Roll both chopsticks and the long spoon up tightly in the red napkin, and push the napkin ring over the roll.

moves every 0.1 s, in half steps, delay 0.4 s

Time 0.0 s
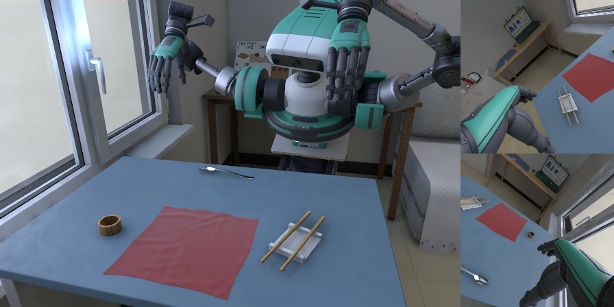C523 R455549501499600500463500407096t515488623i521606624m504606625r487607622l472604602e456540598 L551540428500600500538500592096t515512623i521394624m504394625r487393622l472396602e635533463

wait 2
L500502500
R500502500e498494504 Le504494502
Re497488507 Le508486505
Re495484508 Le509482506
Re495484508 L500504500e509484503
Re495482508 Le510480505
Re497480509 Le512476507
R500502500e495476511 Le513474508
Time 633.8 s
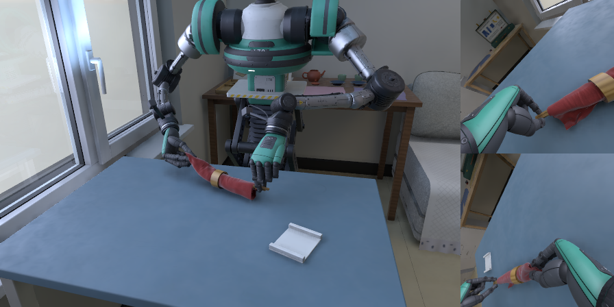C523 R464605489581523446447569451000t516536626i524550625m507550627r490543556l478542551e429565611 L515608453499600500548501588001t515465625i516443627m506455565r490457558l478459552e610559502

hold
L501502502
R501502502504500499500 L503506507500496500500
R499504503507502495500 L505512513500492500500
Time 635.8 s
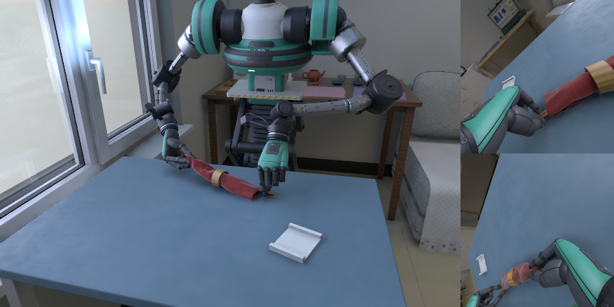C523 R463607490581524446451578461000t516536626i524550625m507550627r490543556l478542551e429565610 L519616460500600500535500594001t516465625i516443627m506455565r490457558l478459552e610563506

hold
hold
hold
hold
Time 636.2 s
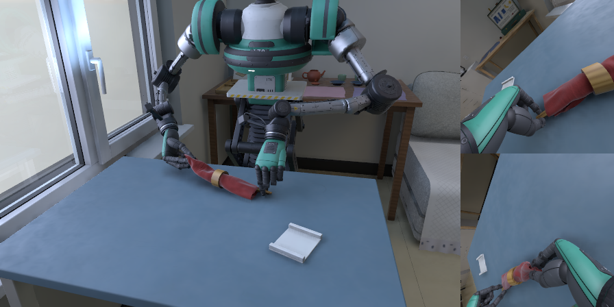C523 R463607490581524446451578461000t516536626i524550625m507550627r490543556l478542551e429565610 L517615460500600500535500594001t516465625i516443627m506455565r490457558l478459552e609563505

hold
hold
hold
hold
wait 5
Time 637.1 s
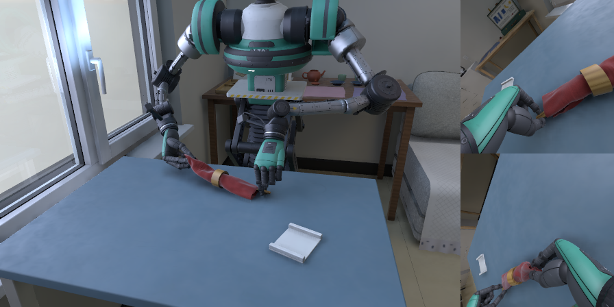C523 R463607490581524446451578461000t516536626i524550625m507550627r490543556l478542551e429565610 L517615460500600500535500594001t516465625i516443627m506455565r490457558l478459552e609563505

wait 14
Lt501490497
hold
hold
hold
R498492501t500514495i498494498m499493496
R497486503t500511497i499497499m499496497r500499502l500500502
R497488503t499502498i500506500m499505498r500498507l501497504
Rt499494499i501514500m499515499r500498506l501498506
Rt499486499i500521499m499520499l500499504
Rm500518499r500500502l500500502
Rt500492500i499508500m500508500r500500502l500500502
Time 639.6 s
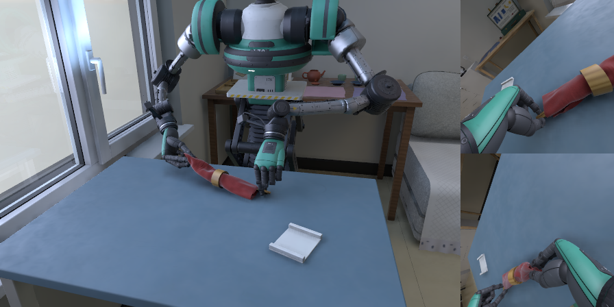C523 R463605490581524446451578461000t516536625i524550626m507550627r490543557l478542552e428564611 L517615460500600500535500594001t516465625i516443627m506455565r490457558l478459552e609563505

Rt500498500m500501500
Rr500500502l500500502
Ri500499500m500498500r500500502
Rl500500501
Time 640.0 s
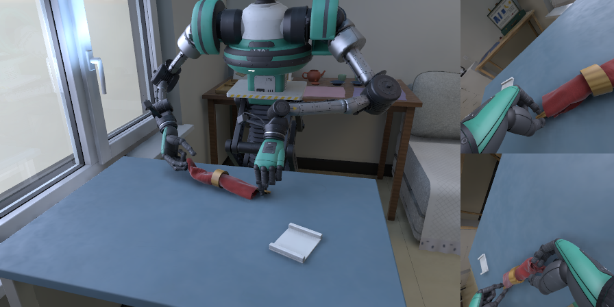C523 R463605490581524446451578461030t515525624i524570625m506570625r490541563l478540556e428564611 L517615460500600500535500594001t516465625i516443627m506455565r490457558l478459552e609563505

Rr500499501
R498500501r500499501
R491498505l501499501
R483498511
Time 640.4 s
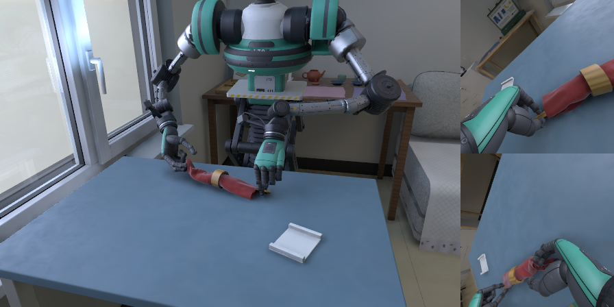C523 R463605491581524446451578461030t515524624i523569625m506569625r490541565l478540559e428564611 L517615460500600500535500594001t516465625i516443627m506455565r490457558l478459552e609563505

R480498514
R476498515
R475498518
R471498519
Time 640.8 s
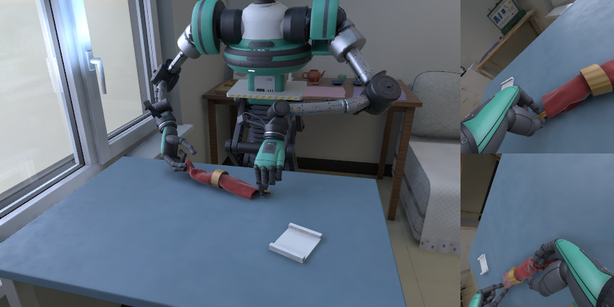C523 R462605491581524446451578461030t515524624i524569625m506569625r490540566l479539559e427563612 L517615460500600500535500594001t516465625i516443627m506455565r490457558l478459552e609563505

R467496521
R469496520
R482498513
hold
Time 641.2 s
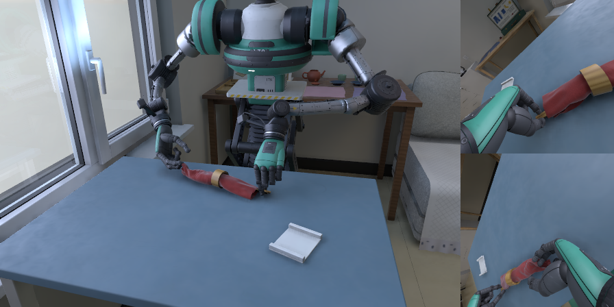C523 R456604495581524446451578461030t515524624i524569625m506569625r490540566l479539560e425558615 L517615460500600500535500594001t516465625i516443627m506455565r490457558l478459552e609563505

Lt502490497
hold
Lt501492498i501508497
Lt500497499i500503499
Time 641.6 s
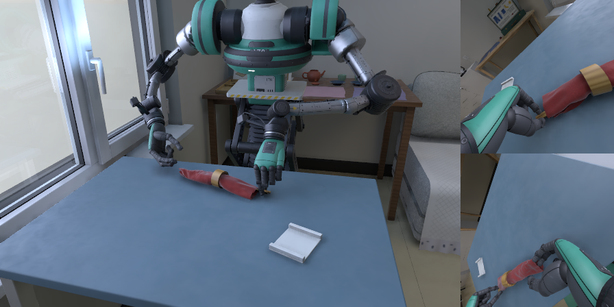C523 R451604498581524446451578461030t515524624i524569625m506569625r490540566l479539560e424555618 L517615461500600500535500594001t516465625i516443627m506455565r490457558l478459552e609563505

Lt500501500i500499500
Lt500501500i500499500
Lt500502500i500498500
Lt500502500i500498500
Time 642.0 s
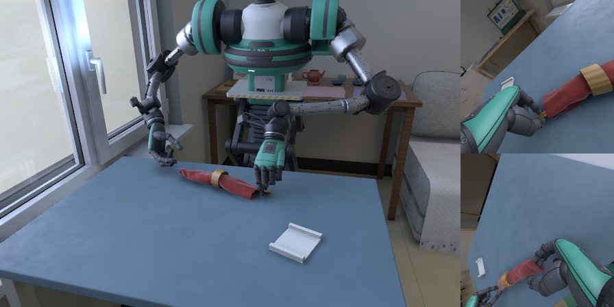C523 R451604498581524446451578460030t515524624i524569625m506569625r490540566l479539560e424555618 L517615460500600500535500594001t516465625i516443627m506455565r490457558l478459552e609563505

Lt500505499i499493499m500500501r500501501l500501501
Lt500508499i499490499m500500502r500500503l500500503
Lt500505499i499492499m500503505r500502506l501502505
Li499496500m500502505
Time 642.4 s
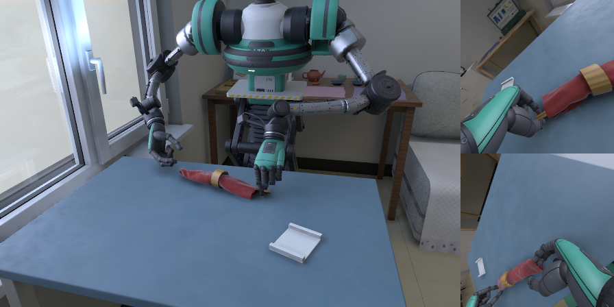C523 R451604498581524446451578460030t515524624i524569625m506569625r490540566l479539560e424555618 L517615460500600500535500594004t516468625i516441627m506455565r490457558l478459552e609563505

Lm500500503r500500503l500500502
Li500501500m500500502r500500502l500500502
Lm500500502r500500502
Lt499499500m500500502
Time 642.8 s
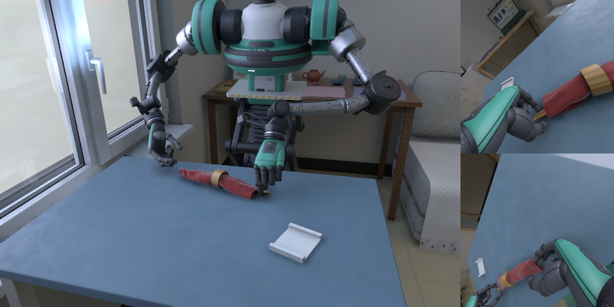C523 R451604498581524446451578460030t515524624i524569625m506569625r490540566l479539560e424555618 L517615460500600500535500594014t516474624i515432626m506457568r490459562l479460556e609563505

Lm500500502l500500501
L502500499m500500502r500501501
L512500493m500500502
L526500488m500499502
L531498486
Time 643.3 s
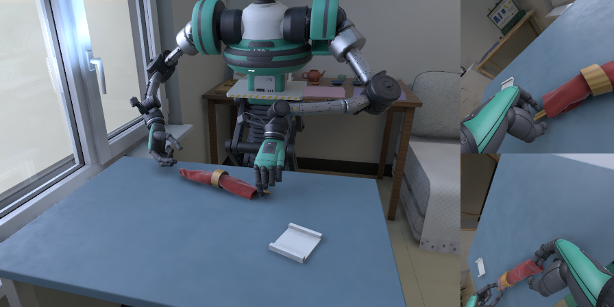C523 R451604498581524446451578460030t515524624i524569625m506569625r490540566l479539560e424555618 L517615461500600500535500594013t515474624i515433626m507457572r490459565l478461559e609563505

L530500484
L517500489
hold
hold
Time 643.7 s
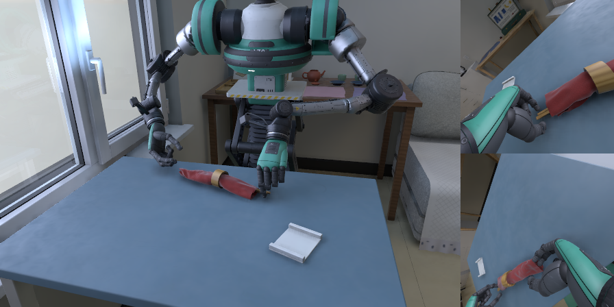C523 R451604498581524446451578460030t515524624i524569625m506569625r490540566l479539560e424555618 L520615459500600500535500594013t515473624i515433626m507457574r490460566l478461559e613561506

L506500493500508500500
L512500487500516500500t500498501i500504500
L511500489500512500500t500496500i500506500
L505500496t500495500i500506500
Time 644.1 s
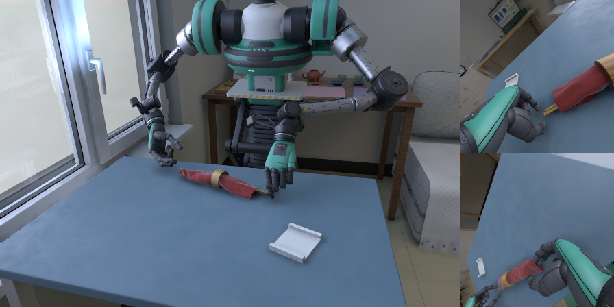C523 R451604498581524446451578460030t515524624i524569625m506569625r490540566l479539560e424555618 L523615457500600500535500594013t515473624i515433626m507457574r490460566l478460559e614560506

L500500500500502500500t500495500i500506500
Lt500495500i501506500
Lt500496500i501506500
Lt500495500i501507500
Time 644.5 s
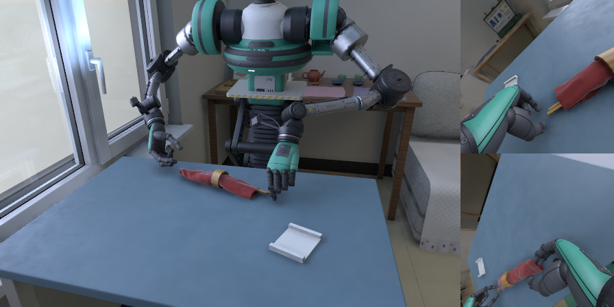C523 R451604498581524446451578460030t515524624i524569625m506569625r490540566l479539560e424555618 L525616455500600500542500591009t515471625i515437626m507457574r490460566l478460559e617558506

Lt500495500i501506500
Lt500495500
Lt500495500i500503499
Lt500497500
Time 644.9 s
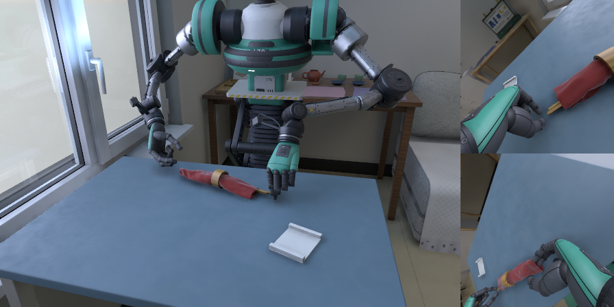C523 R451604498581524446451578460030t515524624i524569625m506569625r490540566l479539560e424555618 L525616455500600500543500590000t515465624i516444626m507457574r490460566l478460559e617558506

Lt501495498i501507498m500500499r500499499l501500499
Li501506498m500500497r500500497l501500498
Ll501500497
Lm500500497r500500497
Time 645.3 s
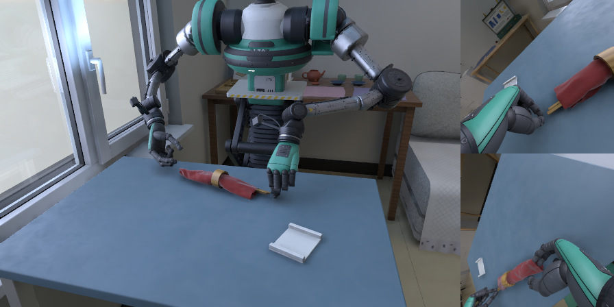C523 R451604498581524446451578460030t515524624i524569625m506569625r490540566l479539560e424555618 L525616455500600500543500590000t515461625i517448626m507457574r490460566l478460559e617558506

Lt500495499i500501500m500500498r500499498
Lr500499500
Lm499500500l500500501
Lt501494498i501503499
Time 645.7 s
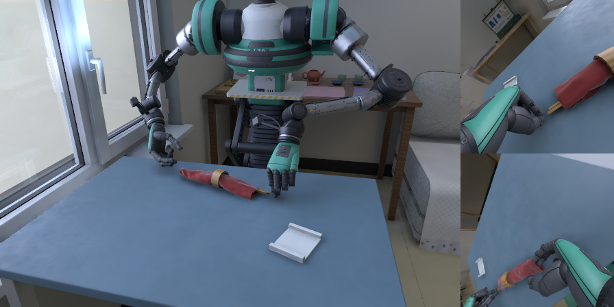C523 R451604498581524446451578460030t515524624i524569625m506569625r490540566l479539560e424555618 L525616455500600500543500590000t515462625i517451625m507456572r490460563l479460557e617558506

Lm500500499r500500499l500500499
L498498501
L494500502t500496499i500501500l500500499
L493500503m500500501
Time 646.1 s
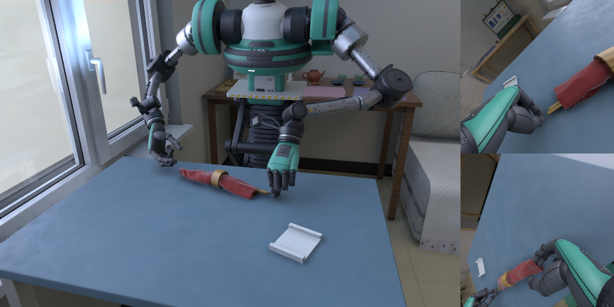C523 R451604498581524446451578460030t515524624i524569625m506569625r490540566l479539560e424555618 L525616455500600500543500590000t515461625i517450625m506456571r490459563l479460557e617558506

L493500505i500502499m500500501r500500501l500500501
L493498505t501495498m500499500r500499500l501500500
L493498505m500500499r500499499
L494500502m500500498
L494500502t500496499l500500499
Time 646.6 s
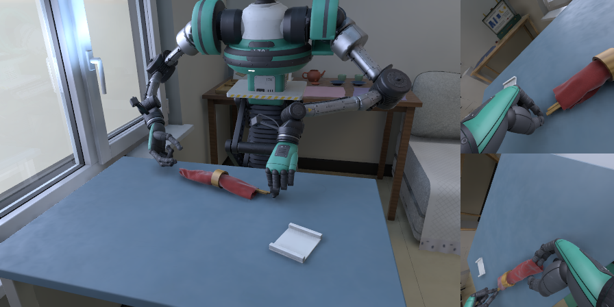C523 R451604498581524446451578460030t515524624i524569625m506569625r490540566l479539560e424555618 L524616456500600500543500590000t515460624i517449626m506456570r490460562l478460556e616559506

L494500502
L493500503
L493500505
L495498504
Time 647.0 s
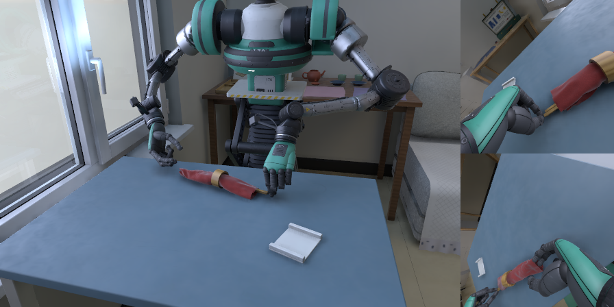C523 R451604498581524446451578460030t515524624i524569625m506569625r490540566l479539560e424555618 L523616456500600500543500590000t515460624i517448625m506456569r490459561l479460556e615559506

L496498501t501497499
hold
hold
hold
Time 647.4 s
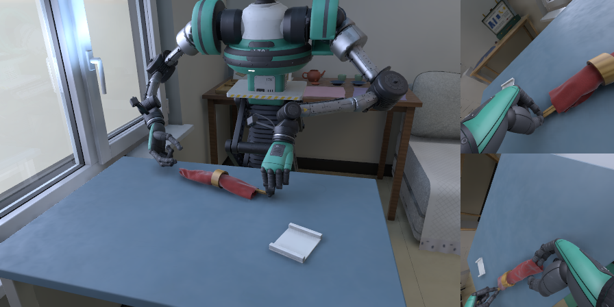C523 R451604498581524446451578460030t515524624i524569625m506569625r490540566l479539560e424555618 L521616457500600500543500590000t515460624i517448625m506456568r490459561l479460555e614560505

L497500503i501503499
L495500504
L493500505
L493500503
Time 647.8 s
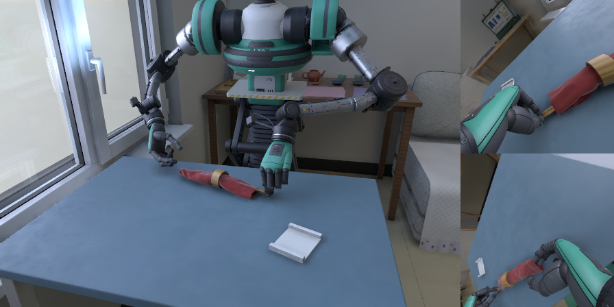C523 R451604498581524446451578460030t515524624i524569625m506569625r490540566l479539560e424555618 L521615457500600500543500590000t515460624i517449625m506456568r490459561l479460555e614560505

L493500503
L494500502
L497500503
hold
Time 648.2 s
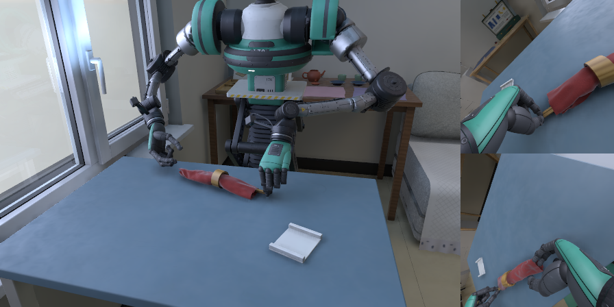C523 R451604498581524446451578460030t515524624i524569625m506569625r490540566l479539560e424555618 L520616458500600500543500590000t515460624i518448625m506456568r490459561l479460555e612561505

hold
hold
L496498501
L493498503
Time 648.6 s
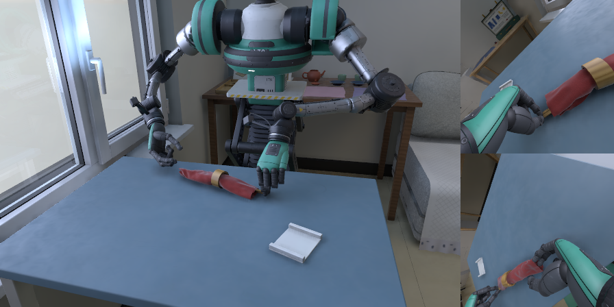C523 R451604498581524446451578460030t515524624i524569625m506569625r490540566l479539560e424555618 L519616458500600500543500590000t515460624i518448625m506456568r490459561l479460555e612561505

L491500504
L491500504
L493498503
L493498505e493496494
L491500505
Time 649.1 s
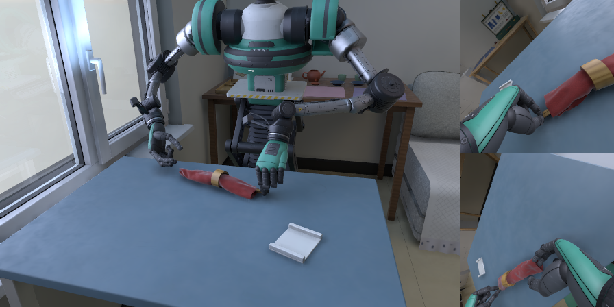C523 R451604498581524446451578460030t515524624i524569625m506569625r490540566l479539560e424555618 L518615459500600500543500590000t515460624i518448625m506456568r490459561l479460555e611562505

L493500503
hold
L498498501
hold
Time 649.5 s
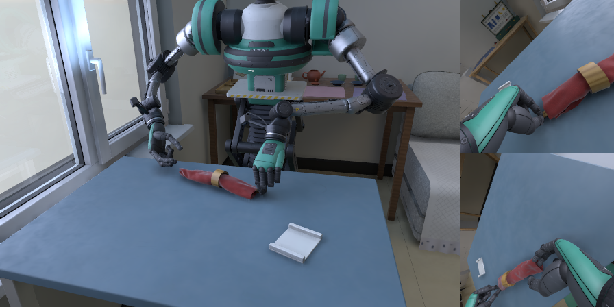C523 R451604498581524446451578460030t515524624i524569625m506569625r490540566l479539560e424555618 L516615460500600500543500590000t515460624i518448625m506456568r490459561l479460555e609562504

hold
R503478507t500497500i500503500m500503500 L517496494
R507458512 L534490487
R509452514t500492500i500508500m500508500 L544476488t500500499i500499500m500500501r500500501l500500501
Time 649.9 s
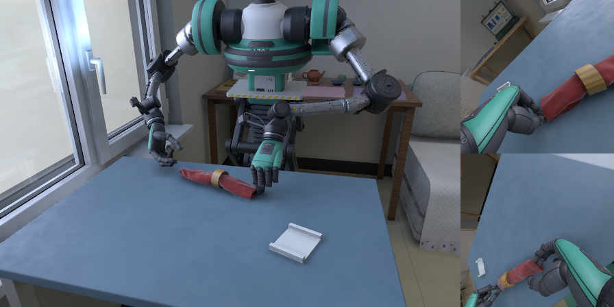C523 R451604498581524446451578460030t515524624i524569625m506569625r490540566l479539560e424555618 L515615460500600500543500590000t515460624i518448625m506456568r490459561l479460555e609562504

R509450514t500498500i500502500m500502500 L548460492t500503499i500496500m500500504r500501503l500500502
R507450512t500494500i500506500m500506500 L552448496t500510500i499488501m500500506r500502504l500501504
R507452512t500498500i500501500m500502500e497480516 L556438496t500505500i499493500
R508452514t500493500i500507500m500507500 L559436497t500508501i498491500r500500502l500500502
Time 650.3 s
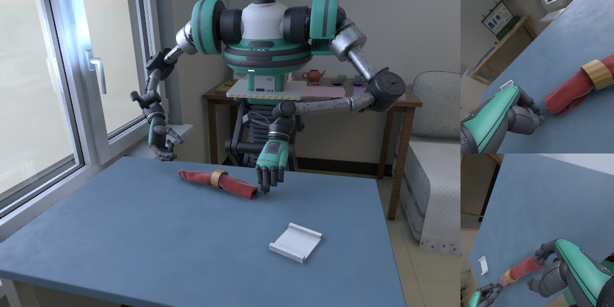C523 R452597500581524446451578461037t515521624i524573625m506572625r490540566l479539560e423551620 L521613458500600500543500590000t515460624i518448626m506456568r490459561l479460555e614559505

R509454512t501489500i500511500m500511500 L559436497t500503501i499497500
R505472507t501487500i500513500m500513500 L559436499t500508501i499492500
L555440499t500511500i499488500
R500498500t500495500 L532462499t500516500i499484500
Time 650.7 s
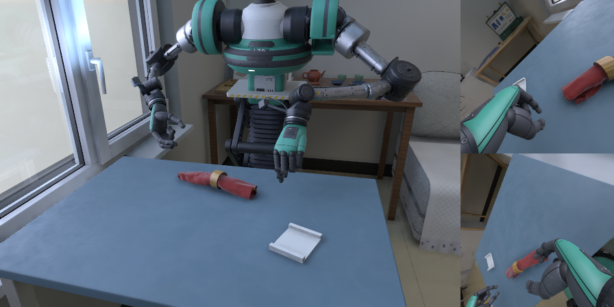C523 R453586503581524446451578461047t514516624i524577625m506578625r490540566l479539560e423547624 L533600457500600499543501590004t515467624i516439626m506456574r490460565l478461559e626550507

L510486498t500517500i499482500
R500500500 Lt500518500i500482500
Lt500513500
hold
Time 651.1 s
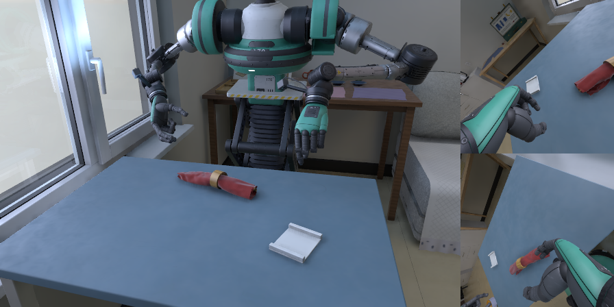C523 R454582504581524446451578461072t515503625i524590625m506590625r490540566l479539560e423547625 L544589457500600499543501590022t515479624i515427626m506456574r490460566l478461559e635540510

hold
Li500500499
hold
hold
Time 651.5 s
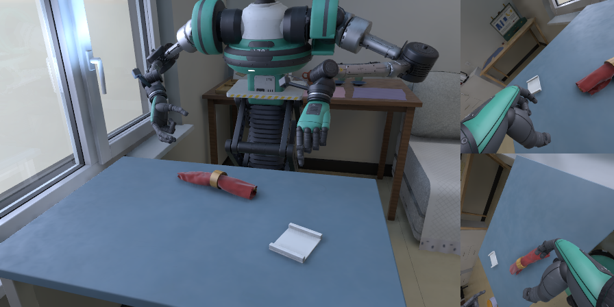C523 R454583504581524446451578461073t515503625i524590625m506591625r490540566l479539560e423547625 L544589457500600500543500590048t515496625i515409626m506456574r490460566l478461559e635540510

hold
hold
hold
hold
hold
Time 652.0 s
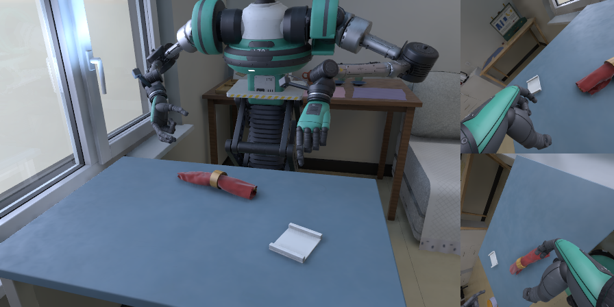C523 R454583504581524446451578461073t515503625i524590625m506591625r490540566l479539560e423547625 L544589457500600500543500590049t515497625i515409625m506456574r490460566l478461559e635540510

hold
hold
hold
hold
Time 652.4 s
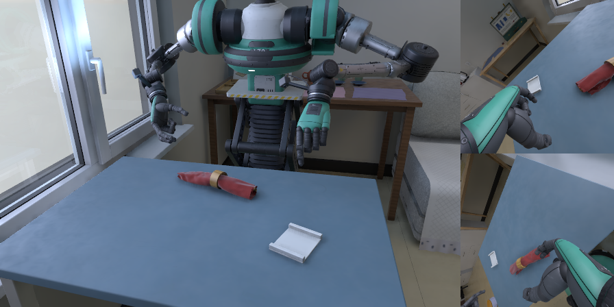C523 R454583504581524446451578461073t515503625i524590625m506591625r490540566l479539560e423547625 L544589457500600500543500590049t515497625i515409625m506456574r490460566l478461559e635540510

hold
hold
hold
hold
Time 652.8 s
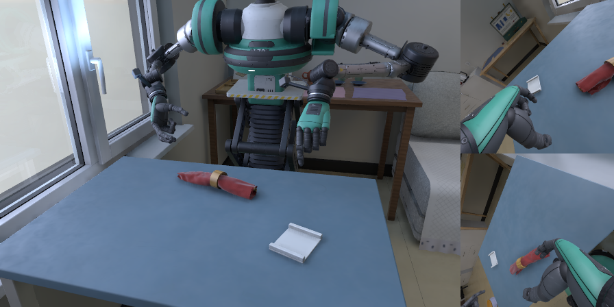C523 R454583504581524446451578461073t515503625i524590625m506591625r490540566l479539560e423547625 L544589457500600500543500590049t515497625i515409625m506456574r490460566l478461559e635540510

done
